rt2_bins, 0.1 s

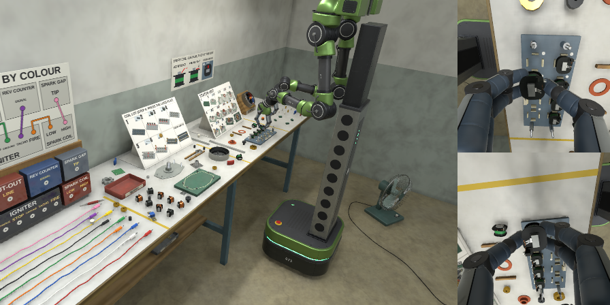R 431 -99 123, 1 -1 -100, -100 0 -1, 15, tips 0 -17 145, 12 15 145, -12 15 145. L 373 129 108, -2 0 -100, 100 -5 -2, 15, tips 0 17 144, 12 -15 146, -12 -15 145. Base. Camera -439 2006 914, 43 -78 -45, -85 -52 9

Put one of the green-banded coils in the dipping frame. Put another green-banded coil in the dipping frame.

0 128 128 128 128 128 128 254 128 128 128 128 128 128 128 128 128 129 129 124 128 130 124 254 128 128 128 128 128 128 128 128 128 128 128 128
